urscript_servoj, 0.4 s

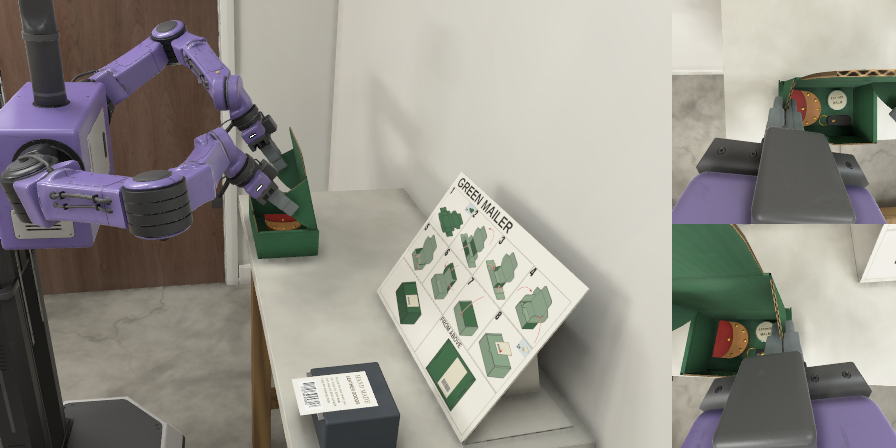R joints 106 45 78 127 -106 -83 103, 523 -82 1004, 73 13 -67, 21 -98 3, 6. L joints 123 45 67 122 -81 -80 95, 520 118 1024, 57 -4 -82, -13 -99 -3, 6. Torso joints 713. Base. Camera 383 -1321 1606, 17 87 -46, 98 -17 6
servoj([1.8419, 0.7927, 1.3578, 2.2243, -1.8432, -1.4540, 1.8025]) # right
rq_move(238) # right
servoj([2.1522, 0.7778, 1.1735, 2.1224, -1.4097, -1.4034, 1.6652]) # left
rq_move(239) # left
set_torso([0.713])
set_base([0.000, 0.000, 0.0000])

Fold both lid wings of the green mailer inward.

servoj([1.8173, 0.6605, 1.2535, 2.2796, -2.0404, -1.7211, 2.3122]) # right
rq_move(241) # right
servoj([2.1929, 0.6875, 1.0773, 2.2497, -1.6489, -1.4792, 2.1631]) # left
rq_move(246) # left
set_torso([0.712])
set_base([0.000, 0.000, 0.0005])
